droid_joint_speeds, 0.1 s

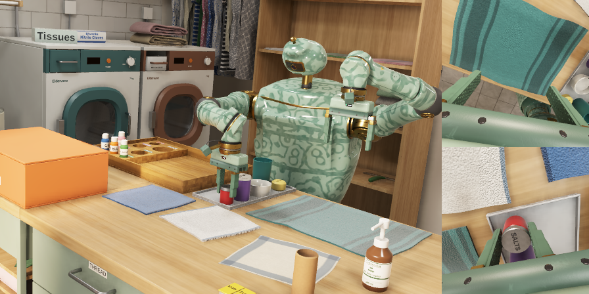R joints 105 3 -88 54 -126 113 -153, 615 -19 42, 0 0 -100, -22 -98 0, 42. L joints 138 49 -101 89 162 -134 89, 516 297 234, 1 1 -100, -4 -100 -1, 110. Torso joints 228. Base. Camera 2022 754 545, -85 -48 -22, -51 86 8

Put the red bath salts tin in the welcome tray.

[0.11, 0.00, -0.01, -0.01, 0.04, 0.09, -0.05, 0.65, 0.00, 0.00, 0.00, 0.00, 0.00, 0.00, 0.00, 0.00, 0.000, 0.000, 0.000, 0.00]
